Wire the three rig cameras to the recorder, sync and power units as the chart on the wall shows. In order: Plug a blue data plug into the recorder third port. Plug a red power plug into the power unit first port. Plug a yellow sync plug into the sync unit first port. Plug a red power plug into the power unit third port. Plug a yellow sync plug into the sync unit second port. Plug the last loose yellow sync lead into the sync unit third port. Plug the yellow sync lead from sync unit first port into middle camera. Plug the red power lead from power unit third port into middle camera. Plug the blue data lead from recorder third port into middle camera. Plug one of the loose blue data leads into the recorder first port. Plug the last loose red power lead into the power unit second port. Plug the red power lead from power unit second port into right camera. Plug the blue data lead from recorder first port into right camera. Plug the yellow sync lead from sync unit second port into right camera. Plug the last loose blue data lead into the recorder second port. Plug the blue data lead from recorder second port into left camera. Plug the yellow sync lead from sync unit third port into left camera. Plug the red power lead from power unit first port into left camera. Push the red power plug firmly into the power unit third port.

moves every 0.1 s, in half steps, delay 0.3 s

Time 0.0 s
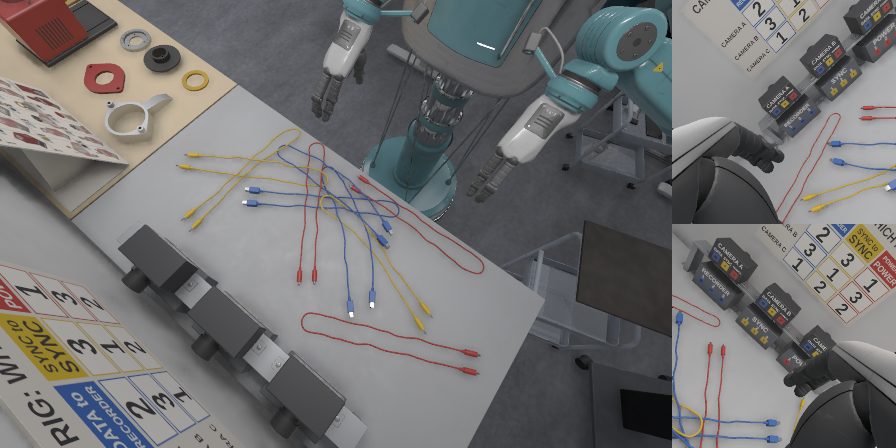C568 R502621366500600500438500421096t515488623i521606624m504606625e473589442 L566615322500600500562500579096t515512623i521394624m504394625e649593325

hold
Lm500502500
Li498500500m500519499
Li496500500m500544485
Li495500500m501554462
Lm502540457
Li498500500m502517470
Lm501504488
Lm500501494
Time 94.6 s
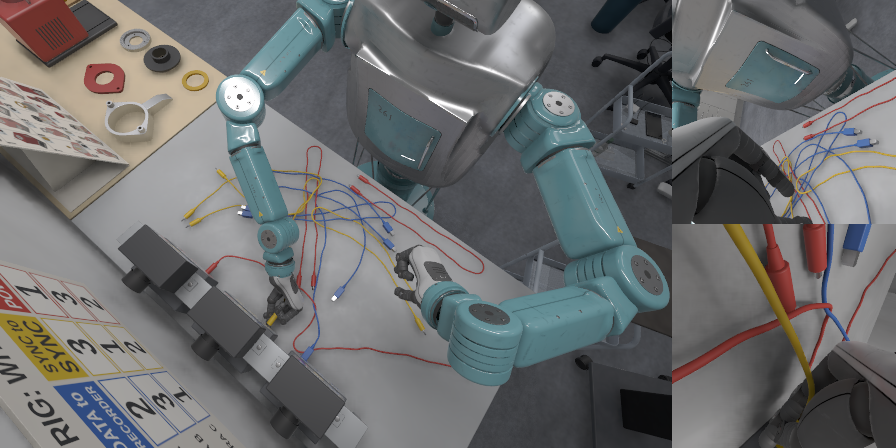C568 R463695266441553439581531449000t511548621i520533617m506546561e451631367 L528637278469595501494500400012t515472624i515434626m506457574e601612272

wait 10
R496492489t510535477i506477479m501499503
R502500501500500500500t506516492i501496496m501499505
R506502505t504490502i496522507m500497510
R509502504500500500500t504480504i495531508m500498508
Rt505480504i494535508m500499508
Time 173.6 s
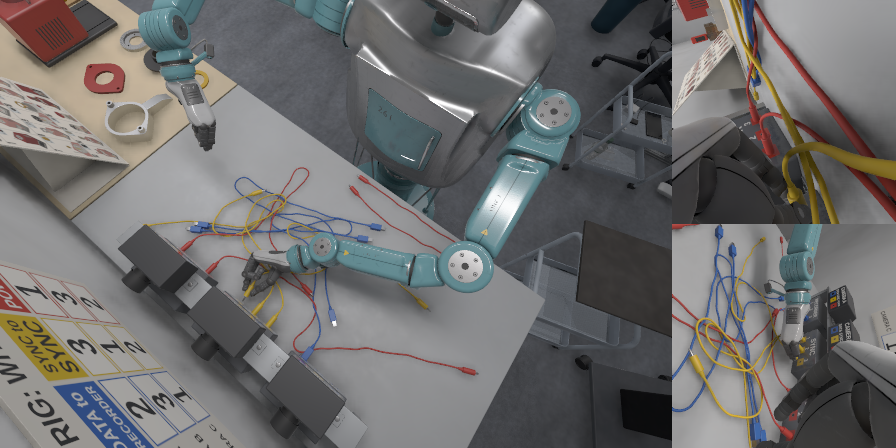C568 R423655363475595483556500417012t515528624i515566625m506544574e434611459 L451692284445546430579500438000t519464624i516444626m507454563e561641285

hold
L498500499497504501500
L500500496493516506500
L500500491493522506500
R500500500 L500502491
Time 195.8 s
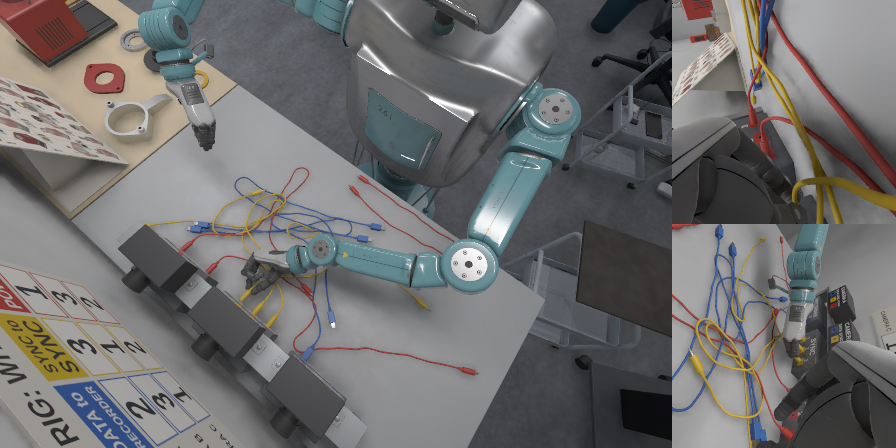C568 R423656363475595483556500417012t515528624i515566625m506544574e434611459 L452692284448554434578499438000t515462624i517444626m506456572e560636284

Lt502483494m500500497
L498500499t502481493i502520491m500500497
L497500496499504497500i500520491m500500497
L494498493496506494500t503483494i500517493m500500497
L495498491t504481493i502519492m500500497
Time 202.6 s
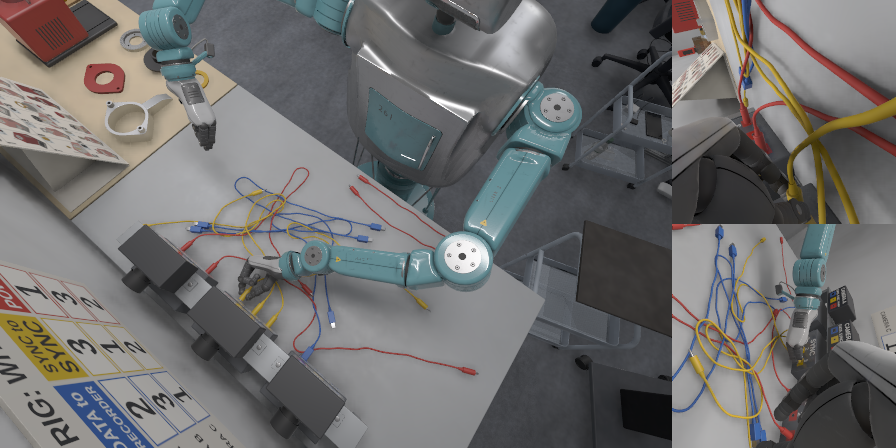C568 R423655363474595483556500417012t515528624i515566625m506544574e434611459 L449692281446551433574492434000t519461623i516442625m507455562e556633285

L490500480494502495500
L490500480495502496500
Lt503456471i510544469
hold
hold
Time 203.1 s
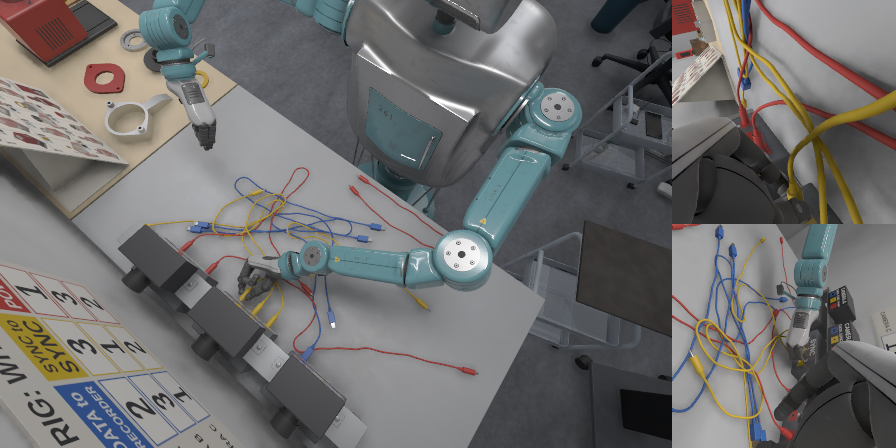C568 R423655363474595483556500417012t515528624i515566625m506544574e434611459 L449691281446551433573490433000t520461623i516442624m507455562e555631285

L490502480496500498500
L487502476495502496500
L487502476495500497500
hold
hold
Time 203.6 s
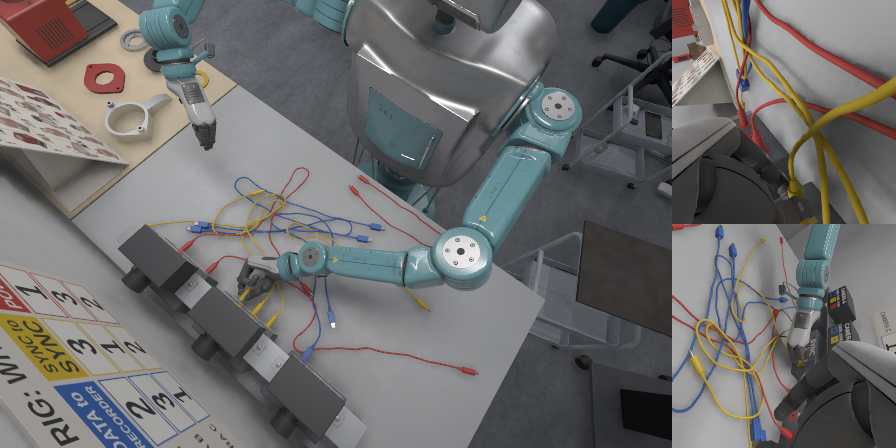C568 R423655363474595483556500417012t515528624i515566625m506544574e434611459 L448691280446552434572488432000t522461623i516442624m507455562e554629285

L489504477496500498500
L488504474495500497500
hold
L489510481498498499500
Lt499466476i508535475
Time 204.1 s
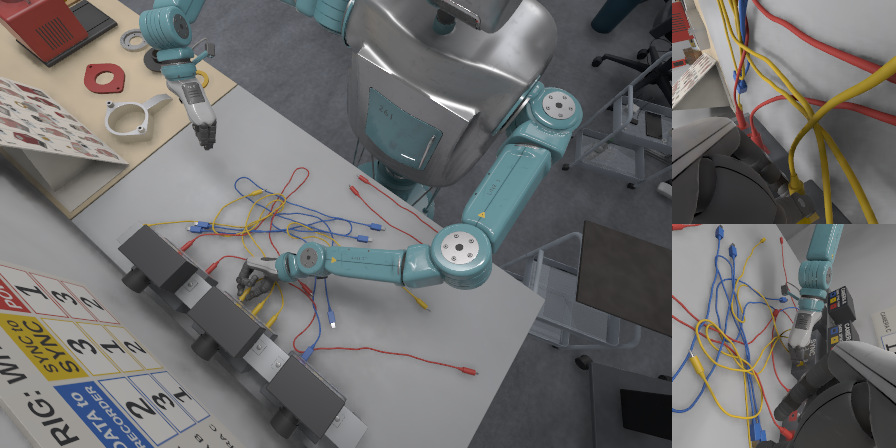C568 R423655363474595483556500417012t515528624i515566625m506544574e434611459 L448691280446552434571486431000t525460623i516442624m507455562e553627286

L492518494t497469480i507530479
Lt492497500i500501500m500501508
L496512498t491504502i499495502
L501502507500500500500t493507503i499491503m500500503
L503498512t492511501i498484503m500500502
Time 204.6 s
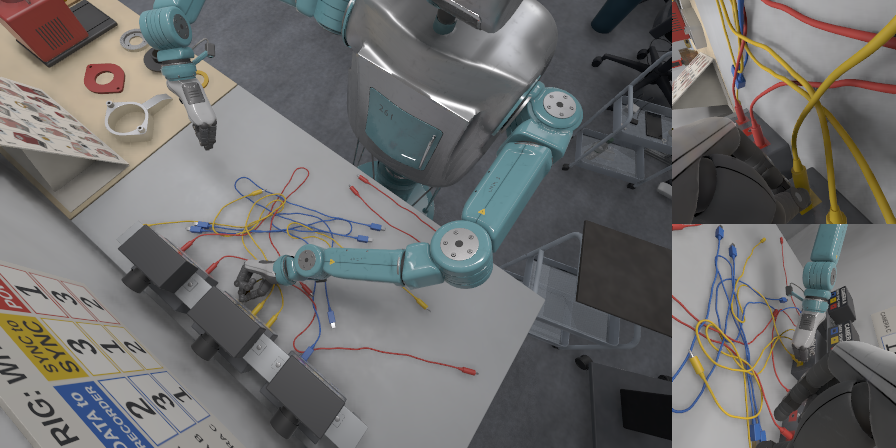C568 R424655363474595483556500417012t515528624i515566625m506544574e434611459 L447689277446550433570483431000t525454620i518452621m507455562e552625286

L503498512t493512501i498484503m500501503
L503500508t496509501i499488502m500501504
L501500507i499496501m500500502
L500504509490500502500m500500502
L501510507477500502500t499501500m500499502
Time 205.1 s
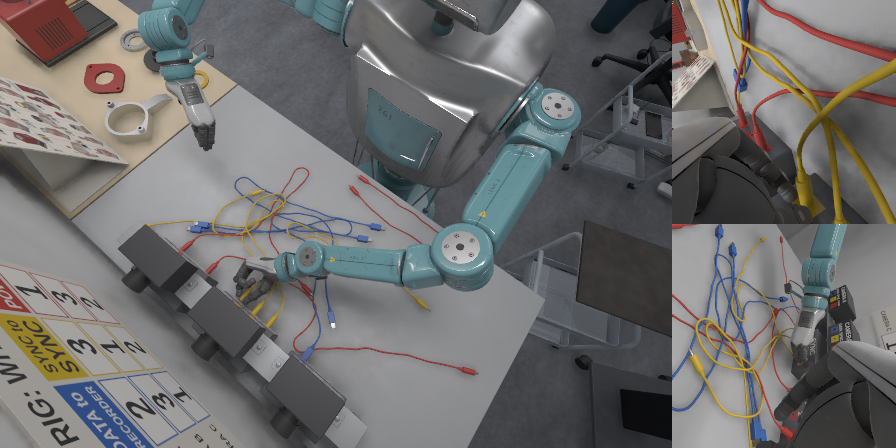C568 R423656363475595483556500417012t515528624i515566625m506544574e434611459 L448689279446550433570483431004t518467624i516438625m507457570e553625285

L504516506470500503500
L504514506467500504500e495530511
L502514505464498505500e491528514
L501516507464498505500
L502514505474500503500
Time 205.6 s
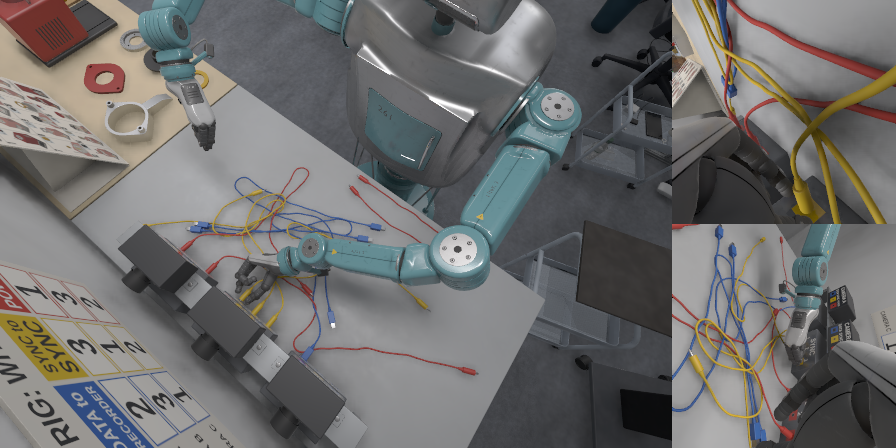C568 R423655363475595483556500417012t515528624i515566625m506544574e434611459 L448690281445540426571475434011t515472624i515434626m507456574e553629286

hold
hold
hold
Lt500499500i500502500
Lt500495500i501506500
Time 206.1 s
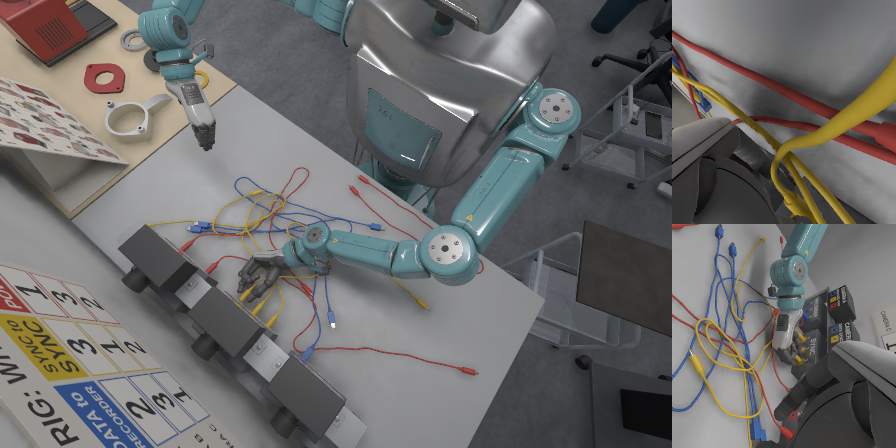C568 R423655363475595483556500417012t515528624i515566625m506544574e434611459 L449692282445519419572462442011t515472624i515434626m507456574e551635289

hold
Lt500495500i501506500
Lt500496500i501506500
Lt499496500i500506500
Lt500491497i501510496m500500499
Lt502476490i504524488m500500497
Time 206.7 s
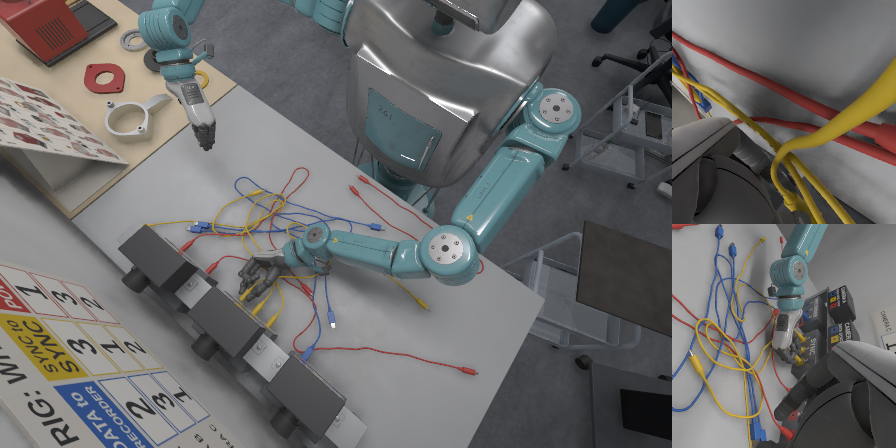C568 R423655363475595483556500417012t515528624i515566625m506544574e434611459 L449692282445519419572462442004t515467624i516440626m507456574e551635289

Lt505462479i508536477
Lt506461478i508538476m500500497
Lt507461478m500500497
Lm500500497
Lm500500497
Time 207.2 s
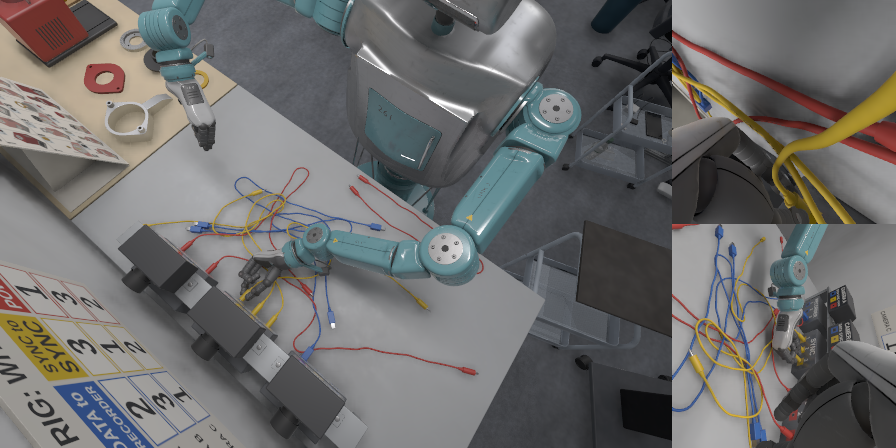C568 R423656363475595483556500417012t515528624i515566625m506544574e434611459 L449692282445519419572462442000t515465624i517443625m507456572e551635289

Lt505465481i507535479m500500497
Lt504471487i506529485m500500497
Lt503478491i504523490m500500497
Lt503482493i503519492m500500497
Lm500500497
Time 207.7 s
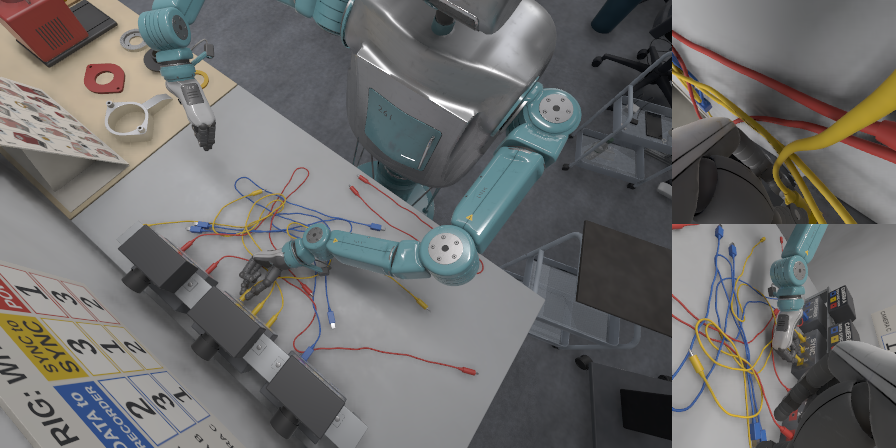C568 R423656363475595483556500417012t515528624i515566625m506544574e434611459 L449692282444519419572462442000t515463624i516444625m507456567e551635289

Lm500499498
hold
hold
hold
L497500496498500499500
L495498491499500497500
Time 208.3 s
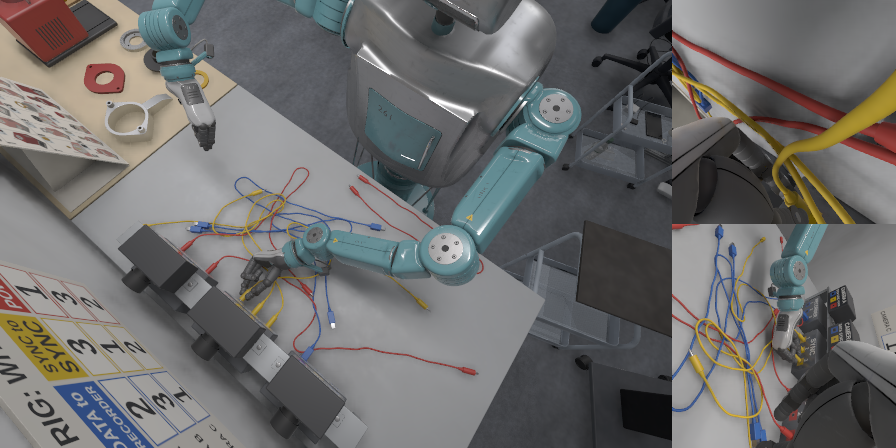C568 R423656363475595483556500417012t515528624i515566625m506544574e434611459 L449692282445519419572462442000t515464624i516443625m507455563e551635289

Lt504479492i504521491
Lt504475490i505525488
Lt504471487i506529485
Lt505468484i507532482
Lt506463480i508537478
L494498488498500499500t506461478i508538476
L493498486496500498500
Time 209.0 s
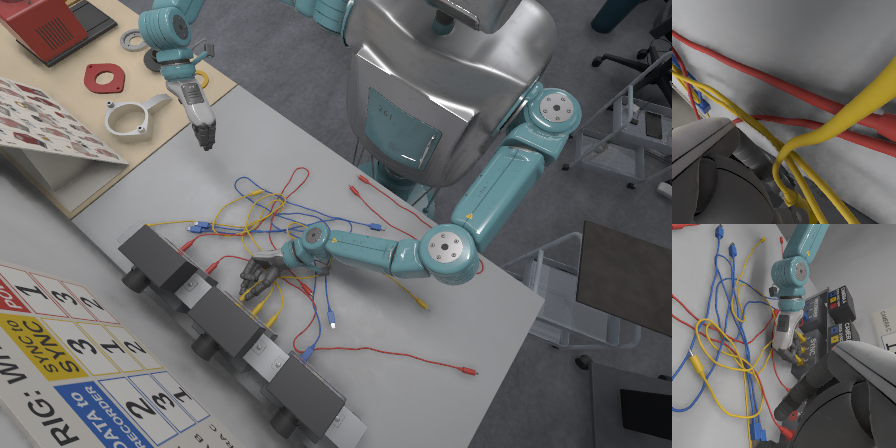C568 R423655363475595483556500417012t515528624i515566625m506544574e434611459 L449692282444520419571461442000t515464624i516444625m507455563e551634289

L494498484
L494498484498498499500
hold
hold
L493498481498498499500
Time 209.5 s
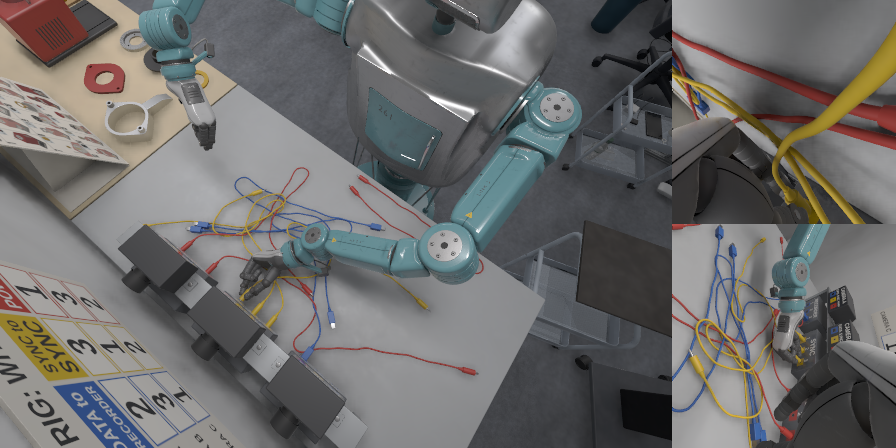C568 R423655363475595483556500417012t515528624i515566625m506544574e434611459 L448692281444519419571460442000t515463623i516444625m507455563e550634289

L492498479
L492498479498500499500
Lt508471483i508535477
Lt509473484
Lt504509505i499495502m499502512
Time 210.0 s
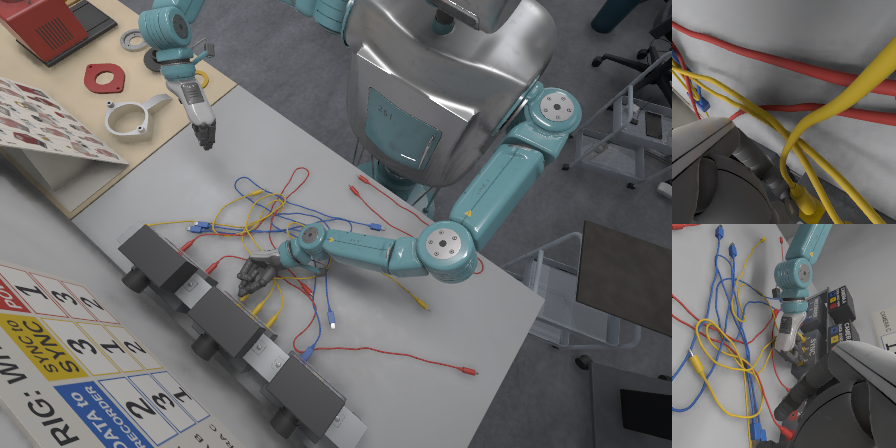C568 R423655363475595483556500417012t515528624i515566625m506544574e434611459 L447691281444519419570459442000t513454620i517448624m507455563e549633289

Lt505506505
Lt504503504i499496501
Lt505493498i502513495m500499501
L504502497t505494497i502513495
L505502504500500500500t505503499i501505498
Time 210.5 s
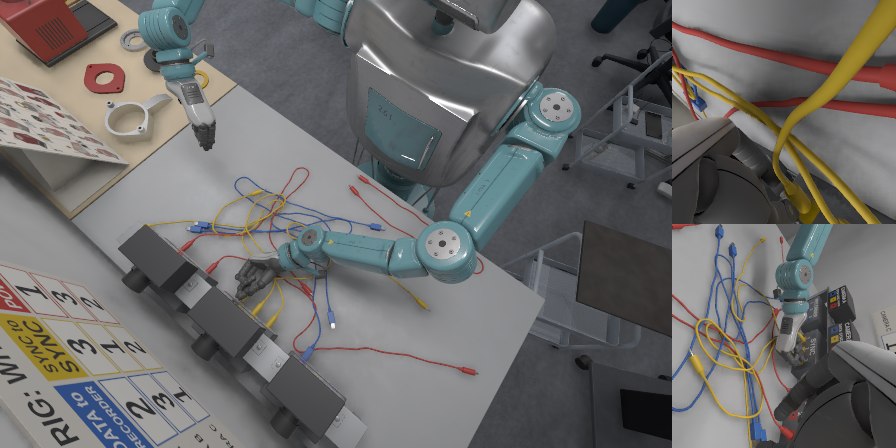C568 R423656363475595483556500417012t515528624i515566625m506544574e434611459 L447691280444519419570459442000t511456622i516444626m506457572e549633289

L506500510500502500500t504512502i499495500m500500501
L507502508t504515502i499491500
L507502503t503513502i499490501
L506500505i499495501
L507500508502500501500t500502500i500498500
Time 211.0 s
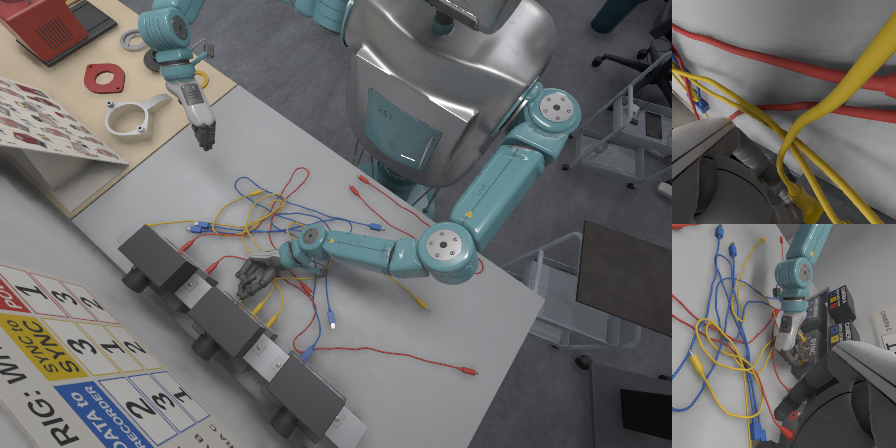C568 R423656363475595483556500417012t515528624i515566625m506544574e434611459 L448691281443519420570459441000t513462623i516443625m506456574e550633289

L507502508504498502500
L508504511505496503500t500499500
L508504511507496503500
L508504511506496505500
L510504511506496505500
